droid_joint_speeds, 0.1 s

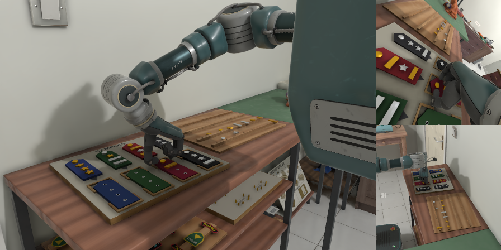R joints 93 5 -114 86 -88 103 -5, 481 3 870, 0 0 -100, -8 -100 0, 17, tips 17 24 107, 17 69 108, 7 44 74, -10 39 64, -22 39 58. Torso joints 682. Base. Camera -37 399 1175, 70 -65 -30, -68 -73 -1

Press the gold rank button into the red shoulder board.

[0.05, 0.01, 0.04, 0.03, 0.04, 0.04, 0.00, 0.82, 0.000, 0.000, 0.000, 0.000, 0.000, 0.000, 0.000, 0.000, 0.000, 0.001, 0.000, 0.014, 0.008, -0.001, 0.013, 0.000, 0.000, 0.000, 0.00]
